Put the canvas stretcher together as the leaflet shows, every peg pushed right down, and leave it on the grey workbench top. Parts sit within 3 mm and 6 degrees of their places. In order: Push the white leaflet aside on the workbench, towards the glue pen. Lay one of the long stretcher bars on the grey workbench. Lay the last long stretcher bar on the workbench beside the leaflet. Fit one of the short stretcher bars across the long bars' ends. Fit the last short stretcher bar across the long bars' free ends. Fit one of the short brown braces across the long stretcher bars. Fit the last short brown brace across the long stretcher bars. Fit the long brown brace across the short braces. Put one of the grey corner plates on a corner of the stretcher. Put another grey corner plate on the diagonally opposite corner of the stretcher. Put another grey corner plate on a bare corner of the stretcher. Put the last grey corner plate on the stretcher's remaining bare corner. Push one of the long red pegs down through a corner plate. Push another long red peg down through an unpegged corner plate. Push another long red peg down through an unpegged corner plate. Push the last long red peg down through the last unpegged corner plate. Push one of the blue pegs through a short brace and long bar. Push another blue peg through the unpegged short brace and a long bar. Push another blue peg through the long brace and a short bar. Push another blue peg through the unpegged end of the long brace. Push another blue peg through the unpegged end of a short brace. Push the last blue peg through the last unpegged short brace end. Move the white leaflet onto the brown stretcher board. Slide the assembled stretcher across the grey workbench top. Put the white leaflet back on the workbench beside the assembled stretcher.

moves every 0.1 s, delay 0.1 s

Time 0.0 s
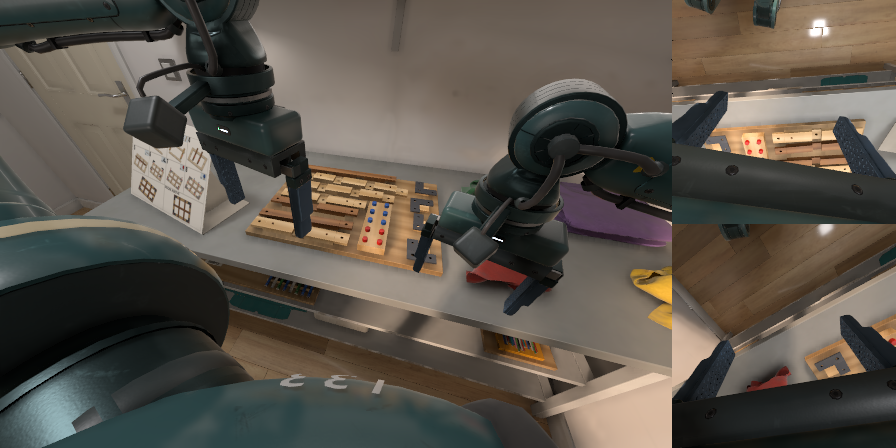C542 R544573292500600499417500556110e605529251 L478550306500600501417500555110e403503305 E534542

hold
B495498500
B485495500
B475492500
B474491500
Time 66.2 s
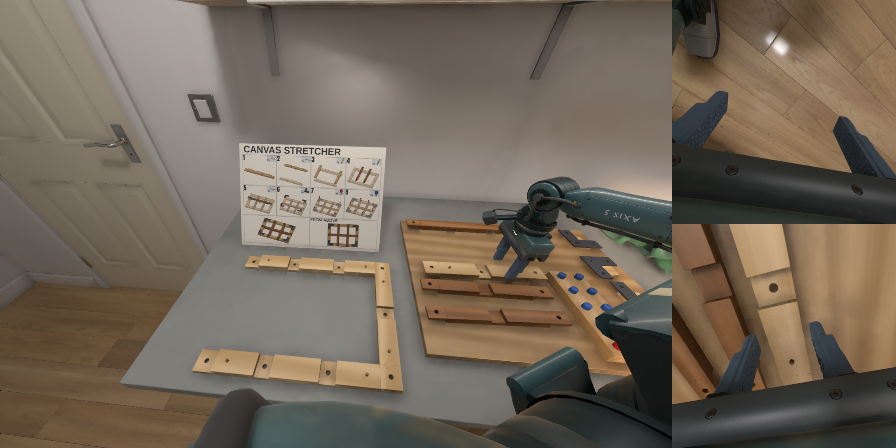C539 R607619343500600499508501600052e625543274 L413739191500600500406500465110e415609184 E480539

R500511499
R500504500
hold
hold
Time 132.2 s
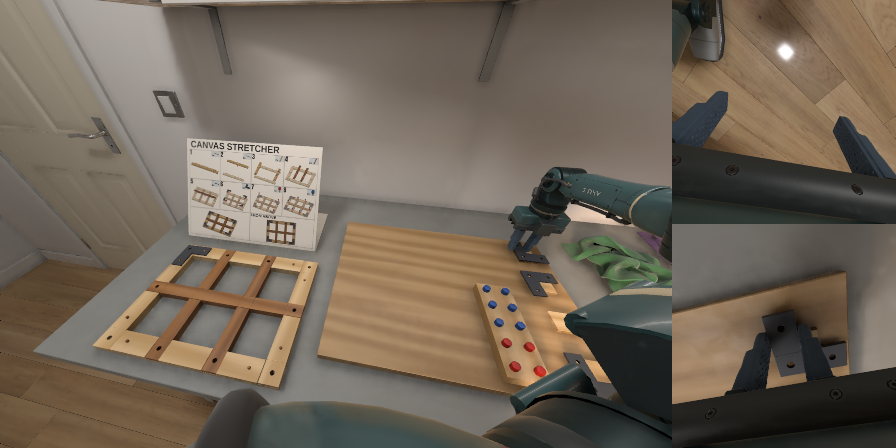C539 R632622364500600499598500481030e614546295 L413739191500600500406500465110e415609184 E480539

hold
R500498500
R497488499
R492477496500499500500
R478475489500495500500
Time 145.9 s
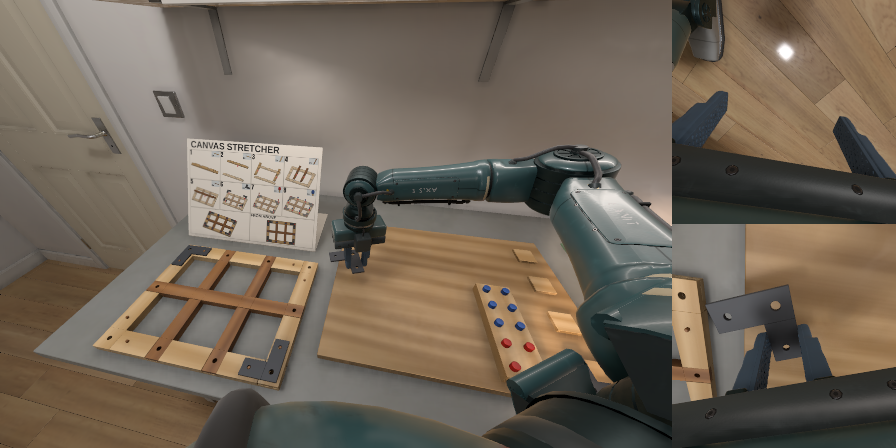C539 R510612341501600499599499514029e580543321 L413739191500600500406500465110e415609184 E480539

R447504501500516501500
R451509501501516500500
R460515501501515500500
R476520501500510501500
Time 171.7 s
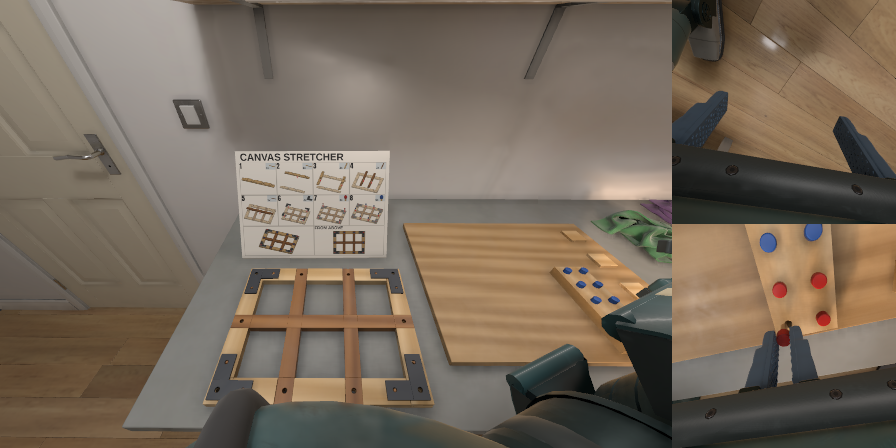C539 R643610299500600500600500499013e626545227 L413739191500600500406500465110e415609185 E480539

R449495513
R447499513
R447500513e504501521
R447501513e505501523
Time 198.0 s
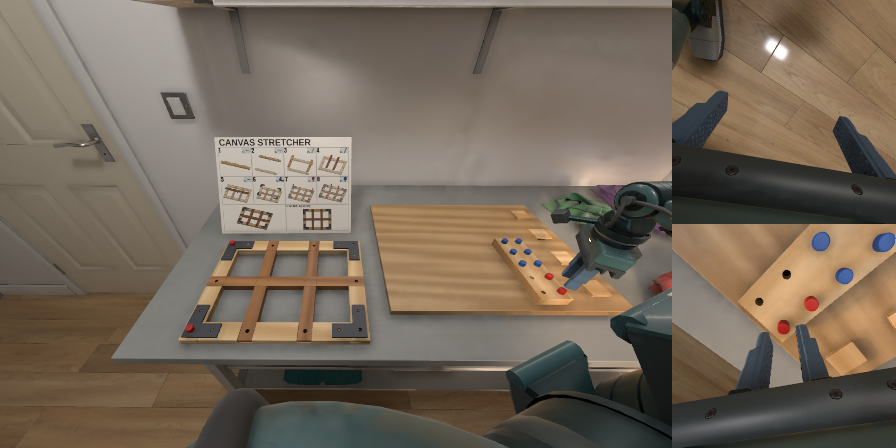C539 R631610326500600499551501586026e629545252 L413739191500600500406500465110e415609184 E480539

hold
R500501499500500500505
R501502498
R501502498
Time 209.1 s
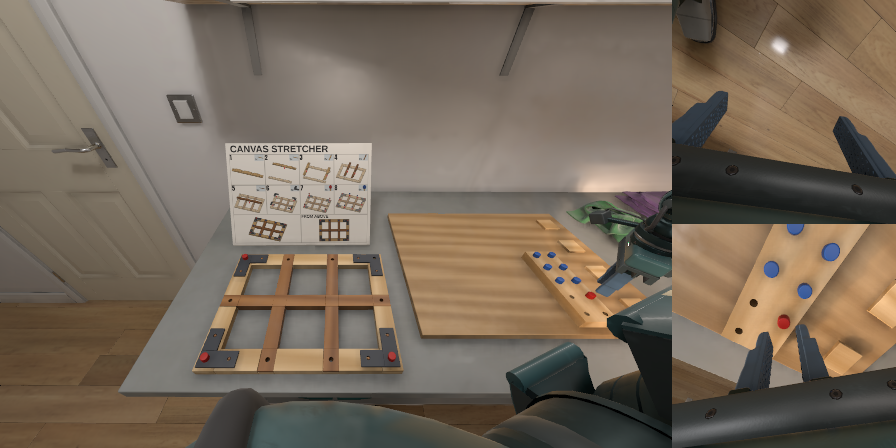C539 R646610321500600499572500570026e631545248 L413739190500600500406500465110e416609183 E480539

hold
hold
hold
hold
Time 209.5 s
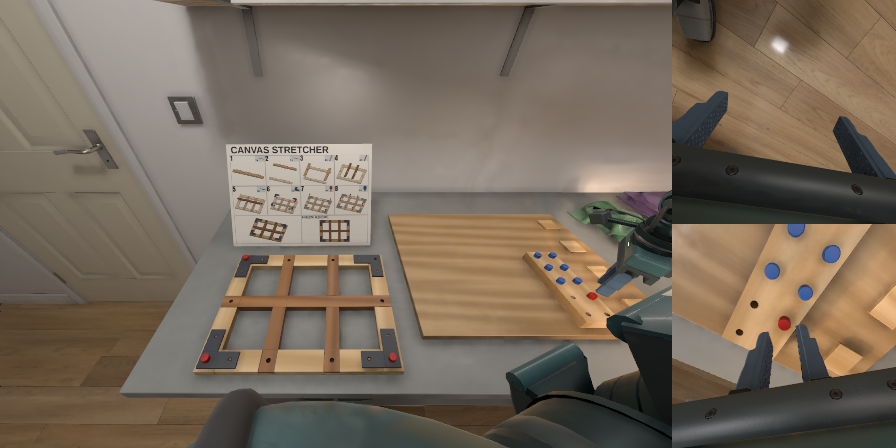C539 R646610322500600499572500570026e629545250 L413739191500600500406500465110e415609184 E480539

hold
R500501500500500500504
R500502501
R500502501
R500501500
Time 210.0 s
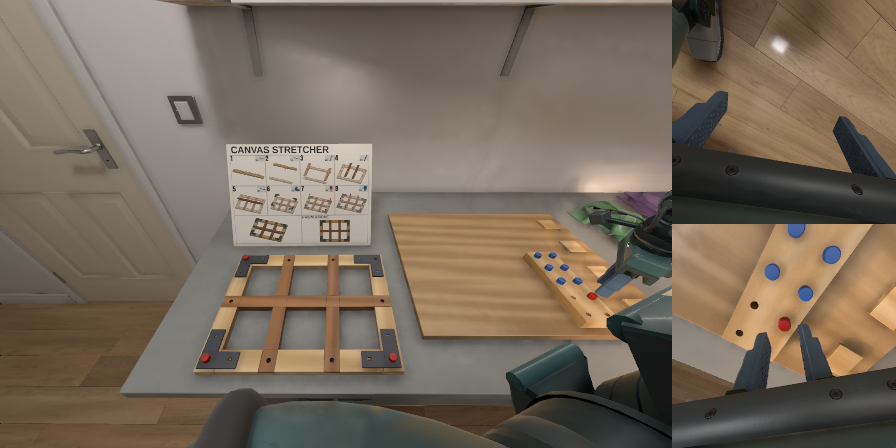C539 R646610322500600499572500570030e629545250 L413739191500600500406500465110e415609184 E480539

hold
hold
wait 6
R501507500
R501514500
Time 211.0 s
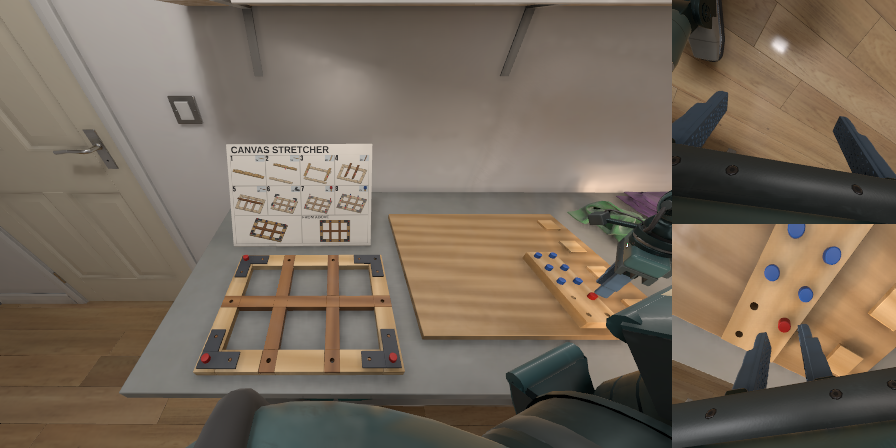C539 R646611322500600499572500570030e629545250 L413739191500600500406500465110e415609184 E480539

R500518500
R500516500
R500510500
hold
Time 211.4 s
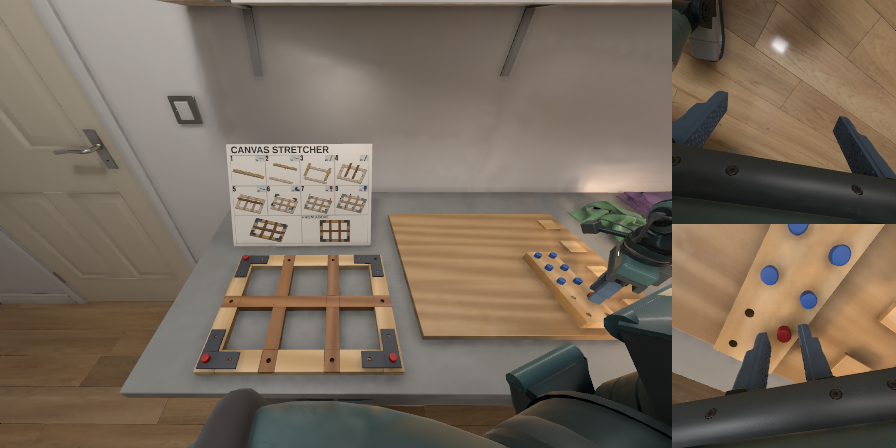C539 R647617322500600499572500570030e629545251 L413739191500600500406500465110e415609184 E480539

hold
hold
R500500500500500500470
hold
hold
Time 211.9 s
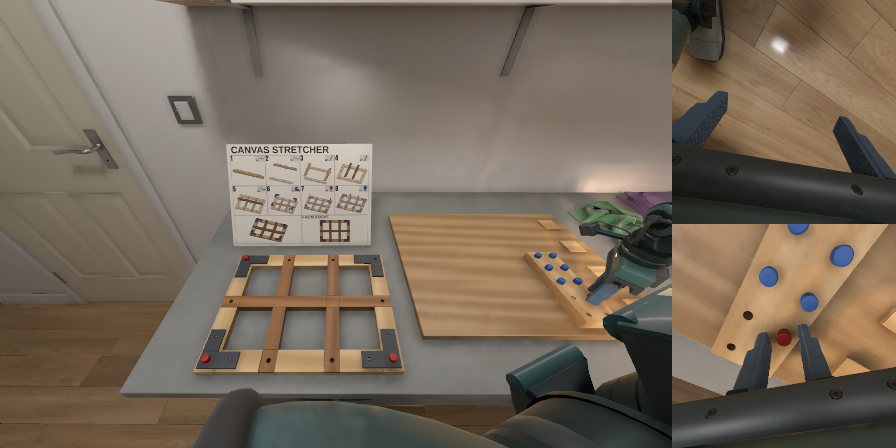C539 R647618322500600499572500570024e629545251 L413739191500600500406500465110e415609184 E480539

hold
hold
hold
R500493500
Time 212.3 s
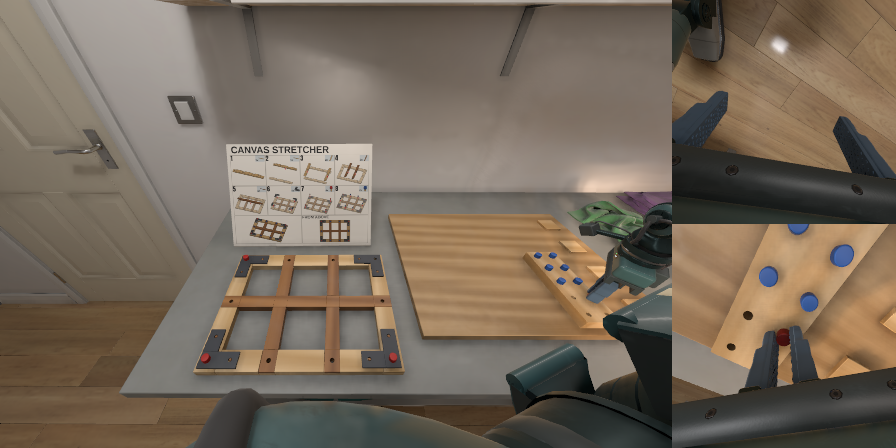C539 R647618322500600499572500570014e629545251 L413739191500600500406500465110e415609184 E480539

R500480500
R490474502
R472476507e500501499
R458483512e500502504
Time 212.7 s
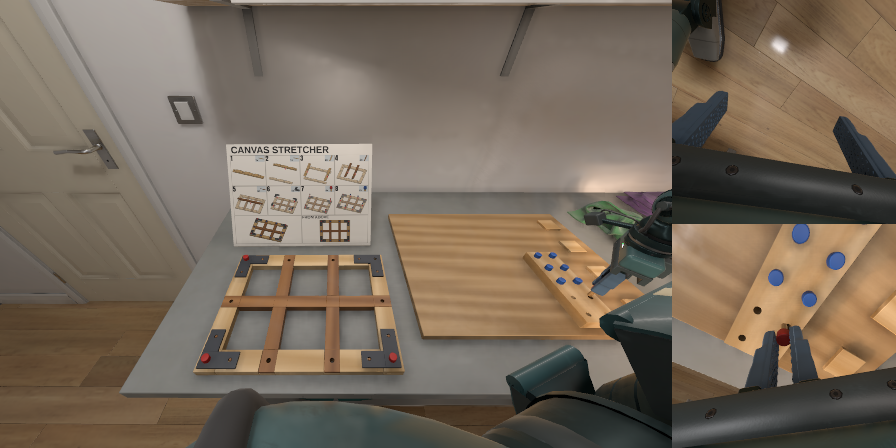C539 R643610323500600499572500570014e629544250 L413739191500600500406500465110e415609184 E480539

R451491515e499501510
R449498515
R449500515
R448500515
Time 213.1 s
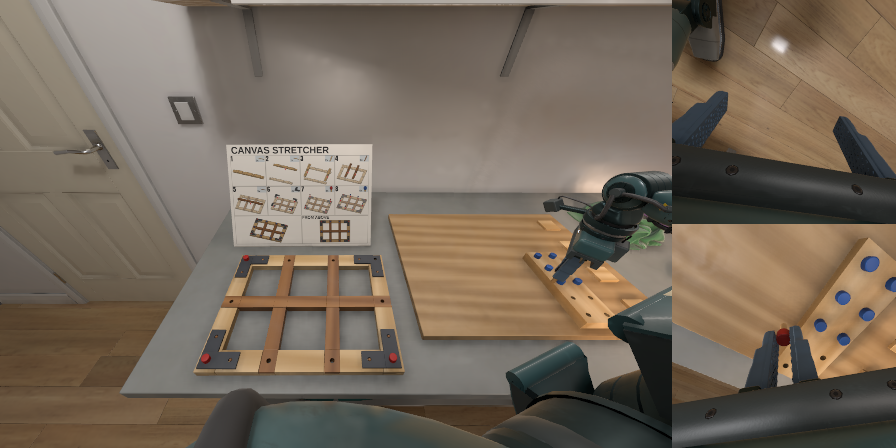C539 R623607329501600499572500570014e629544254 L413739191500600500406500465110e415609185 E480539

R448500515
R448500515
R448500515
R448500515
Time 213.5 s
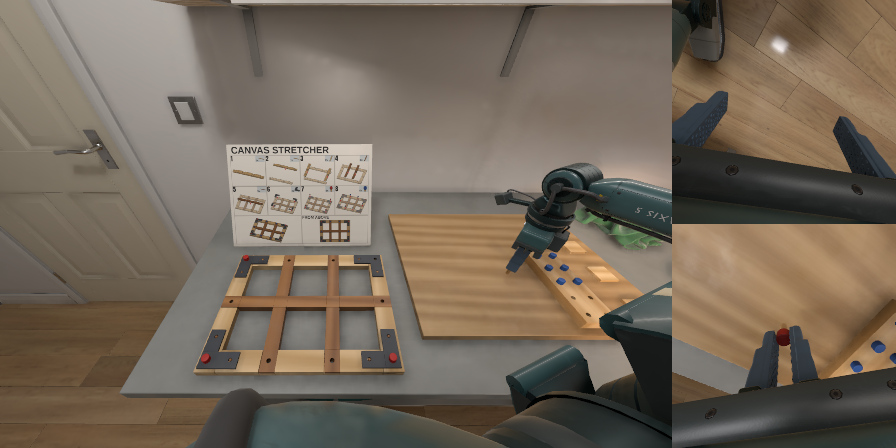C539 R600607335501600499572500570014e628543265 L413739191500600500406500465110e415609185 E480539

R448501515
R449500515
R448500515
R449500515
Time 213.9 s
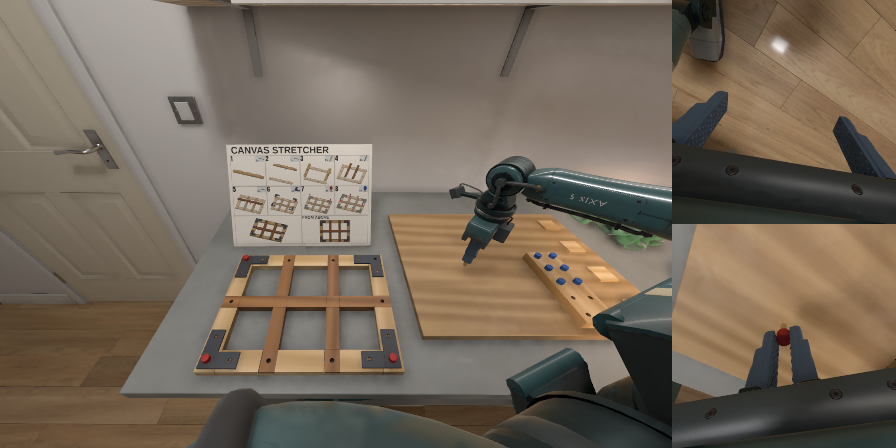C539 R578607342501600499572500570014e622542281 L413739191500600500406500465110e415609185 E480539

R449500515e477498538
R449500515e473496537
R448500515e470496536 Le500500497
R448501515e466497535
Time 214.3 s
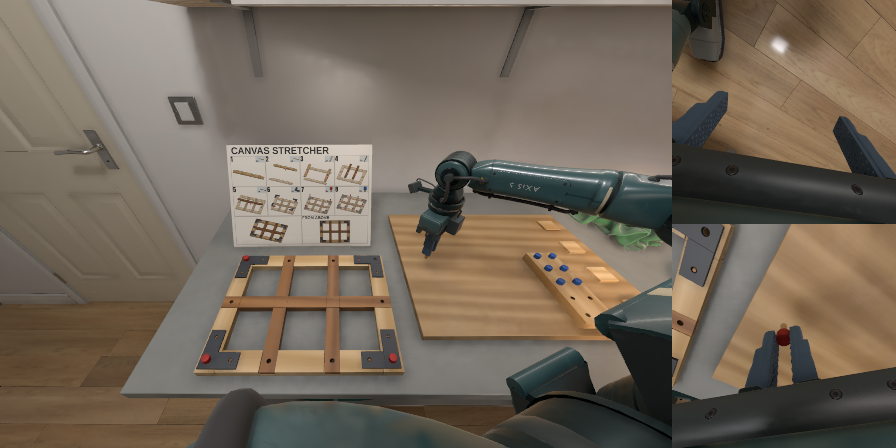C539 R556608349501600499572500570014e612542297 L413740191500600500406500466110e415610185 E480539

R449502515
R452507514
R457514512
R470518508
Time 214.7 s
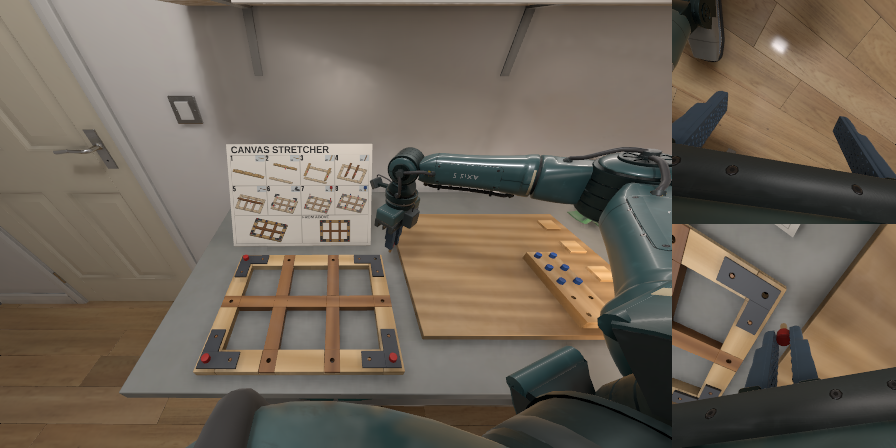C539 R534609355501600498572500570014e596541312 L413739191500600500406500465110e415609184 E480539

R485520504
R496517501
hold
hold
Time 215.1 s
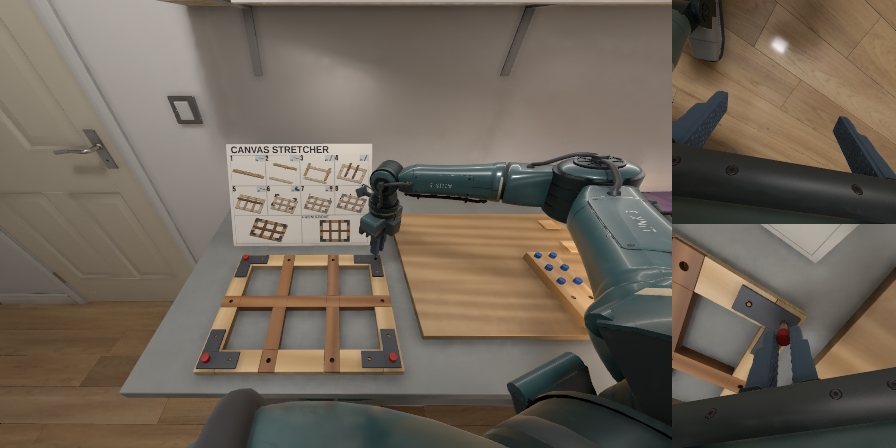C539 R528617356501600499572500570014e589544317 L413739191500600500406500465110e415609184 E480539

hold
R501501500
R500503500
R500504500
R500505500
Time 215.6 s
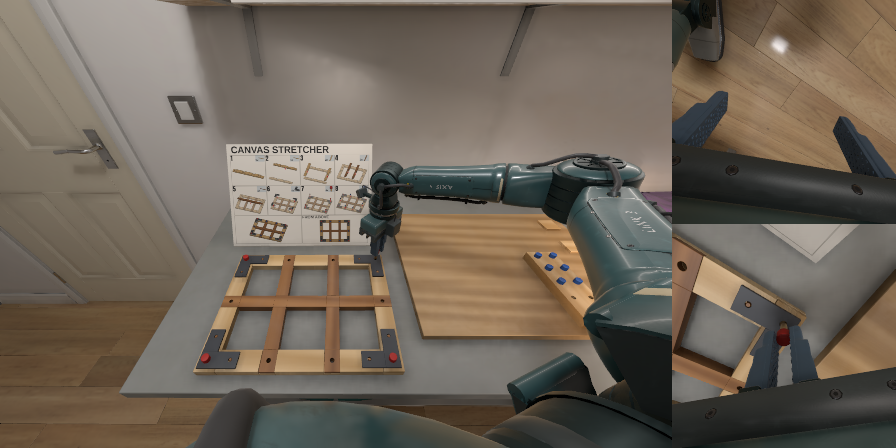C539 R528617357501600499572500570014e589545317 L413739191500600500406500465110e415609184 E480539

R500507500
R500509500
R500512500
R500513500
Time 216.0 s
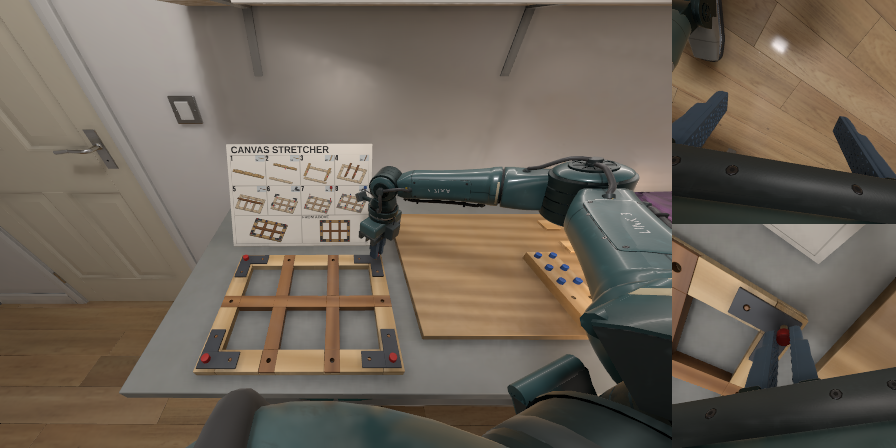C539 R528620356501600499572500570014e588546317 L413739191500600500406500465110e415609184 E480539

R500509500
hold
hold
hold
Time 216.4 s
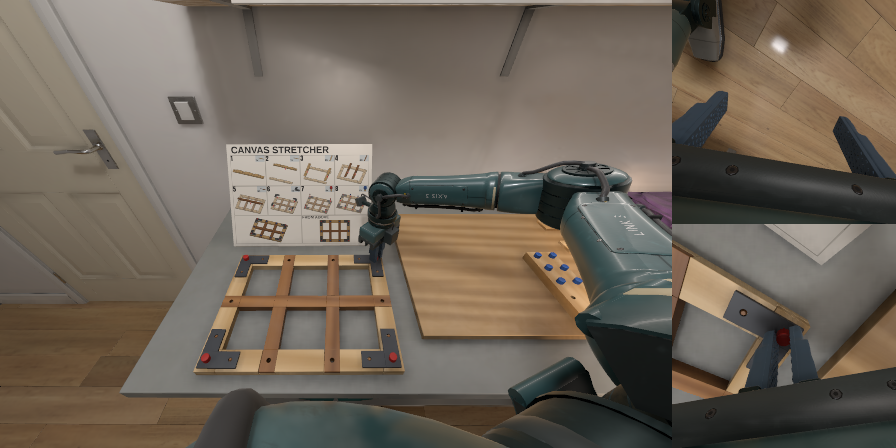C539 R528623357501600499572500570014e588547317 L413739191500600500406500465110e415609184 E480539

R500502500500500500516
hold
R500502500
hold
hold
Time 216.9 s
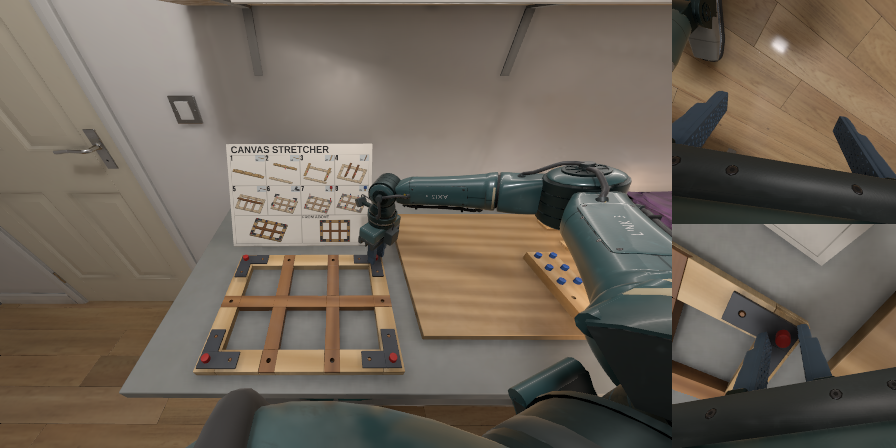C539 R528624356501600499572500570030e588547317 L413739191500600500406500465110e415609184 E480539

hold
R500493500
R501482500
R509473498
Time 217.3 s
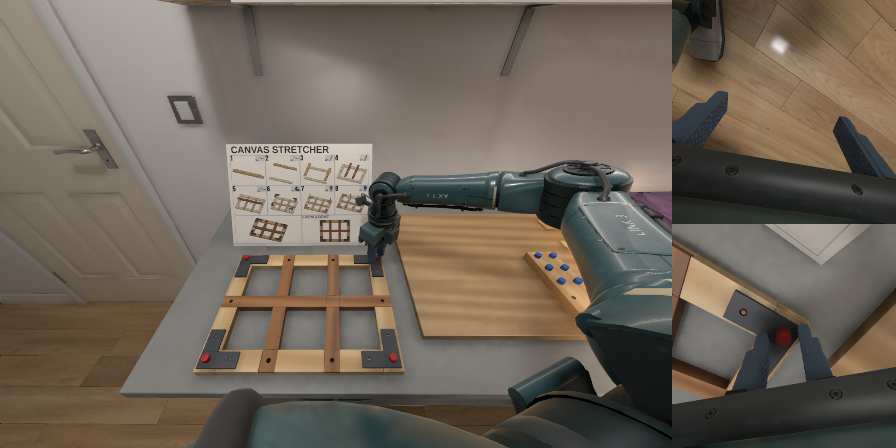C539 R528622356501600499572500570030e588547317 L413739191500600500406500465110e415609184 E480539

R524472495
R538477492
R546487490
R550494489
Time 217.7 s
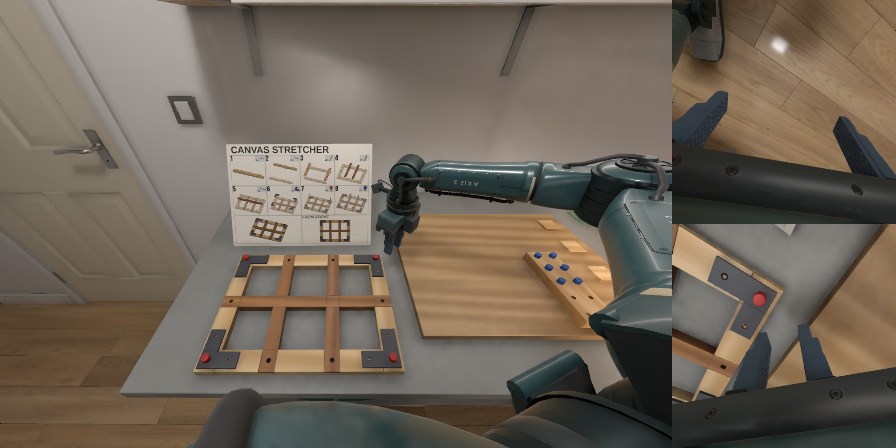C539 R540611354500600499572500570030e597543312 L413739191500600500406500465110e415609184 E480539

R551498489
R550500489
R550501489
R551500489
